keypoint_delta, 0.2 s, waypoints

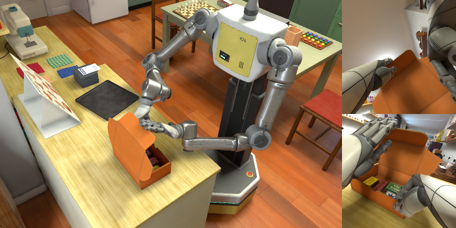R -85 1030 982, 23 91 -34, -73 -7 -69, 0, tips 17 43 134, 24 58 136, 6 57 135, -12 47 60. L -75 946 870, -76 32 -57, 29 95 15, 40, tips 31 -105 101, 29 -157 102, 5 -166 110, -19 -157 105. Camera 1096, 3 67 74, 100 -4 0

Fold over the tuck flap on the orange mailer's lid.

R500500500503501504496501498t495518492i498485494m500495498r500500500 L494506494506513506502524502t500500500i500503504m500500500r500501500
